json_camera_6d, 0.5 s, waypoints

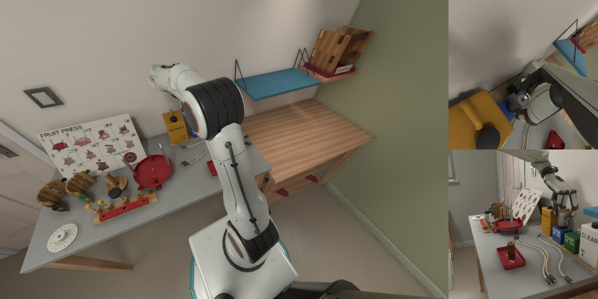R -168 -193 848, 0 66 76, 69 -55 48, 42, tips 19 34 177, 34 97 178, 9 97 178, -14 61 80, -31 60 72. Camera 666, 0 -65 -76
{"arm": {"position": [-0.168, -0.193, 0.848], "rotation": [-0.726, -0.521, 0.449, 0.688, -0.547, 0.478], "gripper": 0.042, "thumb": [0.019, 0.034, 0.177], "index": [0.034, 0.097, 0.178], "middle": [0.009, 0.097, 0.178], "ring": [-0.014, 0.061, 0.080], "little": [-0.031, 0.060, 0.072]}}

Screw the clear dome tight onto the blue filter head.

{"arm": {"position": [-0.168, -0.192, 0.849], "rotation": [-0.995, -0.076, 0.059, 0.096, -0.745, 0.660], "gripper": 0.057, "thumb": [0.020, 0.027, 0.177], "index": [0.034, 0.105, 0.178], "middle": [0.009, 0.106, 0.178], "ring": [-0.014, 0.059, 0.086], "little": [-0.031, 0.058, 0.076]}}
